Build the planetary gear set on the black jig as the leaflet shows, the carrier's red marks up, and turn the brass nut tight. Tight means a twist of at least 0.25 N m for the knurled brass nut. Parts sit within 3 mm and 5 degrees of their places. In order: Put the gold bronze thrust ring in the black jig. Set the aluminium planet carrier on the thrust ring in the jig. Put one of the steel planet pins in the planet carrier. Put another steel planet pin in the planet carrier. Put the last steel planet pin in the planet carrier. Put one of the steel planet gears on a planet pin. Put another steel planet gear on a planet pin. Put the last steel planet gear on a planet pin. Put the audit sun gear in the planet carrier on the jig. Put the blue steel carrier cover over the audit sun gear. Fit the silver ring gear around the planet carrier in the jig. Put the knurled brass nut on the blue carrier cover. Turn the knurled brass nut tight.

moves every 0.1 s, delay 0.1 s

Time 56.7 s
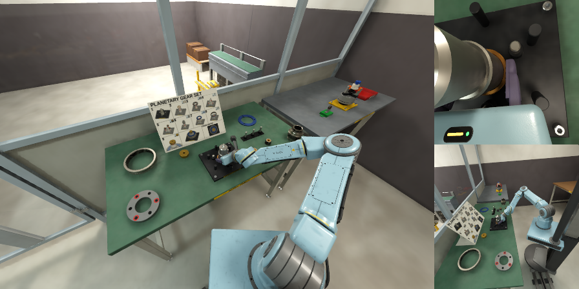C546 R514660386458564564584500555067e609597336 E502546

R499501499
hold
hold
R500501500500500500510
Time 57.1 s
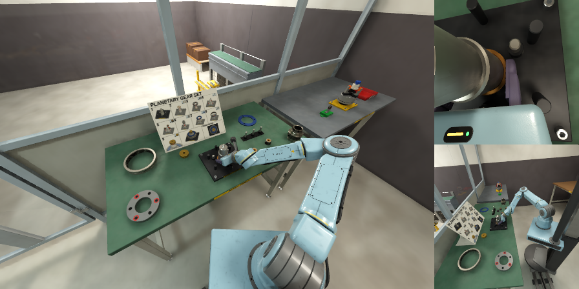C546 R514661386458564564584500555067e609598336 E502546

hold
R500500501
hold
hold
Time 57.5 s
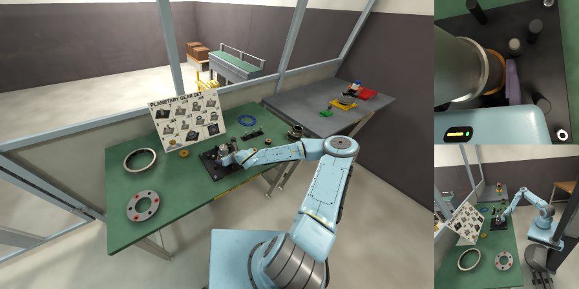C546 R514662386458564565584500555072e609599336 E502546

hold
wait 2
R501491498
R503482497
R504473494
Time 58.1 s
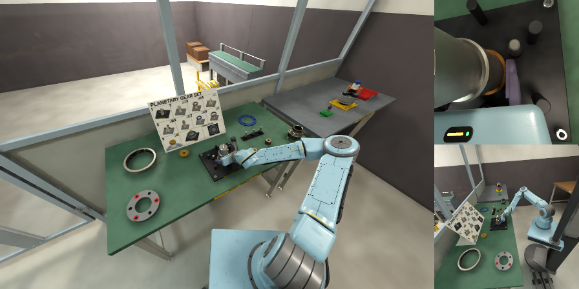C546 R514661386458564564584500555072e609597336 E502546

R505468492500499500497
R507462484e505459477
R507460476500499500494e507457471
R495467468500497500500e499463478
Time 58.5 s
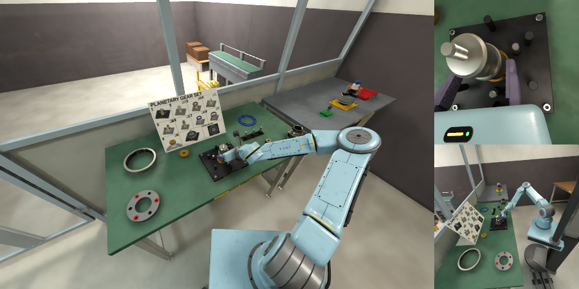C546 R516646382457564564583500555069e611582328 E502546

R480479466500495500500e490474492
R467493469500493500500e480488510
R458504472500493499497e472502527
R454509475500493499500
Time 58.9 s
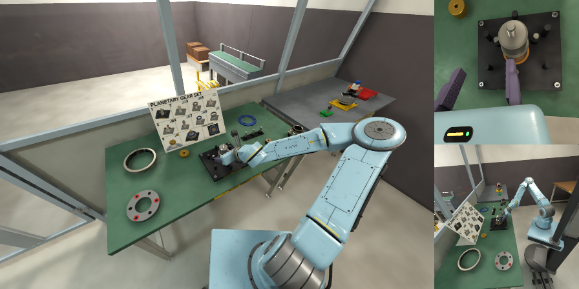C546 R511636370454564562580500560066e607570325 E502546

R453510475500493500500
R454509474500492500500
R454510474500492500497e454510529
R455509473500493500500e452511527
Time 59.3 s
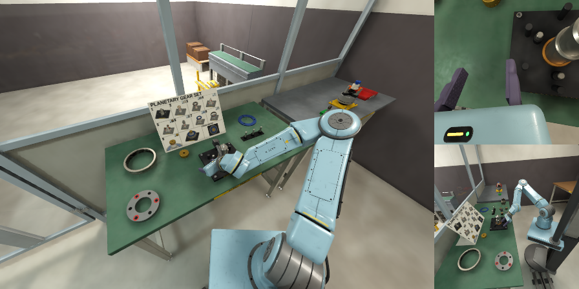C546 R489640357447564555572500569063e589573339 E502546

R455509472499493500500e449510523
R456509472500493500500
R457510471500493500497
R457509471500492500500e446510512
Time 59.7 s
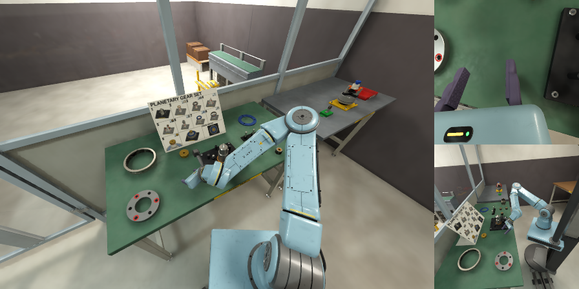C546 R469644344441564549564500577060e567577349 E502546

R456509471500492500500e446513510
R456509472500493500500e446512506
R456509472500493500497e447513502
R456509473500493500500
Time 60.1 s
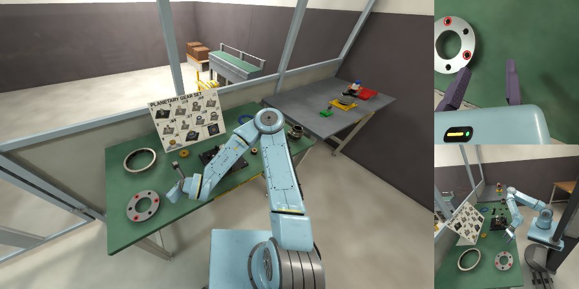C546 R449649332436564542555500583057e542582353 E502546

R456509473500493500500
R455509472500492500500e453516495
R456510473500492501497
R460509476500493501500
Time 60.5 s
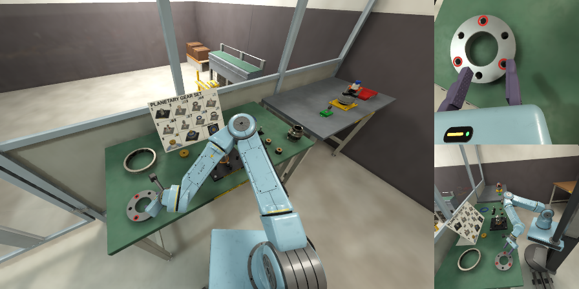C546 R430653320432565535546499589054e520587352 E502546

R466507478500494500500
R474504484500496500500
R483503490499497500500
R492502495
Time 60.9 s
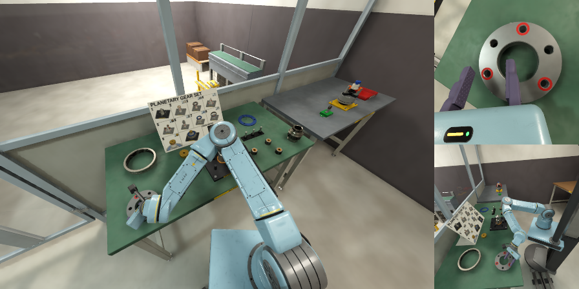C546 R415656310429564530538499592051e505592348 E502546

Re499505501
hold
hold
R499508498501500500497
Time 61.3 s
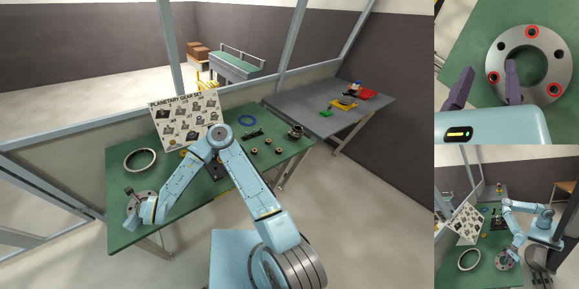C546 R413657309429565528537500593051e504594347 E502546

R498516497
R497519498
R498516499500500501494
R498509498
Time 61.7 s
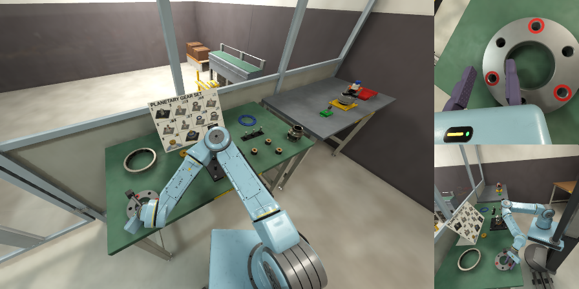C546 R412661308429564528537499593048e501598347 E502546

R499503498
hold
R500500499
R500500499500500499460
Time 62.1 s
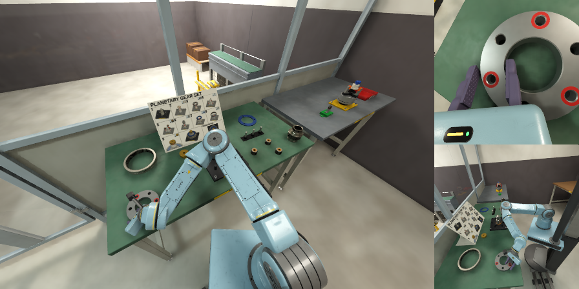C546 R411665308428564529537500593042e500600347 E502546

R500500499500500500460
R500500500500500500463
hold
hold
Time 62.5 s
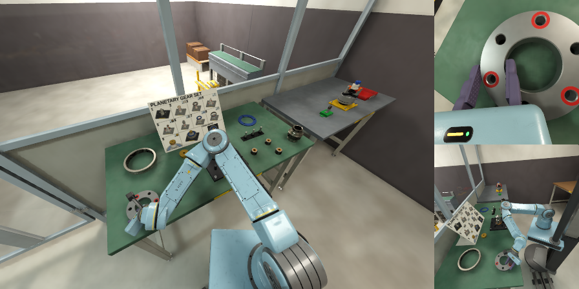C546 R411665307429564528537500593037e500600347 E502546

hold
R502492502e504496501
R506484505
R516479512500502500500
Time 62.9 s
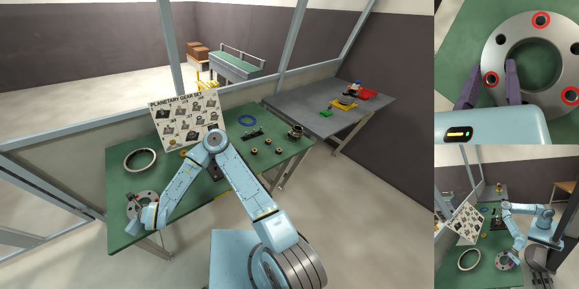C546 R412664308429564528537500593037e501600348 E502546

R527478519500503500500
R535477526501504500500e541478510
R538478529501505500500e546479509
R539479530501505500500
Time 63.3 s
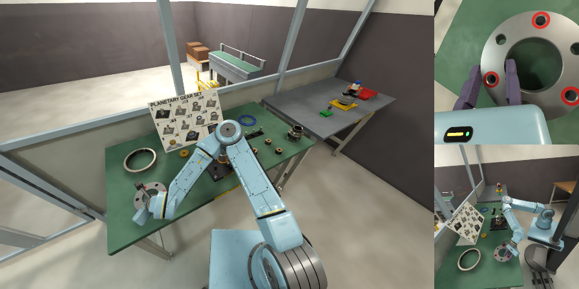C546 R422655315430564531541500591036e514591351 E502546

R540478530501504500500
R540477530501504500500
R539478530501505500500e553480497
R539478530501505500500
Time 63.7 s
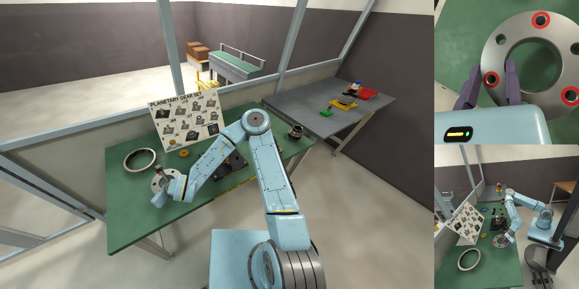C546 R439645328432564535547500589036e536580352 E502546

R540479530500505500500
R539479529500505500500
R540478530501505500500e553483482
R540478530501505500500e551485479
